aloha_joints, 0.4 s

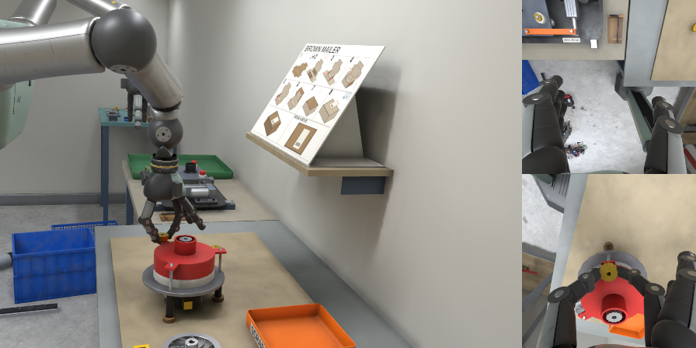R joints 106 36 -118 119 -68 2 138, 450 -171 152, 1 0 -100, 85 53 1, 20, tips 0 -20 145, 23 97 134, 0 17 146, -23 95 136. L joints -8 132 7 126 -60 30 -129, 398 392 322, 0 0 -100, 0 -100 0, 126, tips 0 76 145, 23 -74 147, 0 -74 147, -23 -74 147. Torso joints 838. Base. Camera 372 -1280 572, 25 94 -23, 97 -24 8
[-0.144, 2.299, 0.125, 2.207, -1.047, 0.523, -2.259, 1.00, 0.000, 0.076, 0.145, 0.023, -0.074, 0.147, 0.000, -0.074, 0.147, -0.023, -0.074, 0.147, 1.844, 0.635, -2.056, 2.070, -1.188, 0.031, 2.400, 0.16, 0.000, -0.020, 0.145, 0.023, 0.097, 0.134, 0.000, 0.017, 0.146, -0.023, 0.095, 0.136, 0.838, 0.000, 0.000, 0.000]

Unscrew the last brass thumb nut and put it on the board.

[-0.142, 2.297, 0.124, 2.209, -1.047, 0.522, -2.259, 1.00, 0.000, 0.076, 0.145, 0.023, -0.074, 0.147, 0.000, -0.074, 0.147, -0.023, -0.074, 0.147, 1.896, 0.611, -2.124, 2.076, -1.131, 0.057, 1.516, 0.04, 0.000, -0.002, 0.138, 0.023, 0.087, 0.141, 0.000, -0.008, 0.135, -0.023, 0.089, 0.140, 0.838, 0.000, 0.000, 0.000]
